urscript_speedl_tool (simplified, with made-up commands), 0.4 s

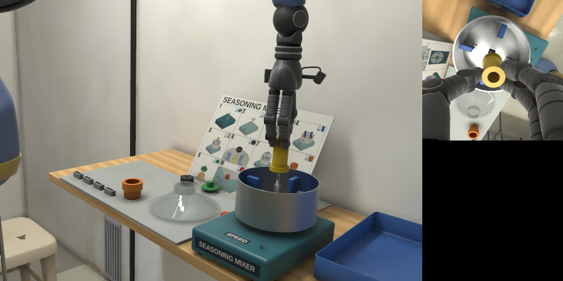R 176 252 1040, 1 100 -4, -40 -3 -92, 24, tips 0 -25 176, 15 22 179, -15 21 178. Base. Camera 523, 1 25 97, 100 -5 0

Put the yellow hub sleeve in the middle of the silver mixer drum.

speedl(in_tool([-0.002, -0.001, 0.024, 0.00, 0.00, 0.00]), a=5)
rq_move(239)
set_thumb([0.000, 0.000, 0.000])
set_index([0.000, 0.000, 0.000])
set_middle([0.000, 0.000, 0.000])
set_base([0.000, 0.000, 0.000])
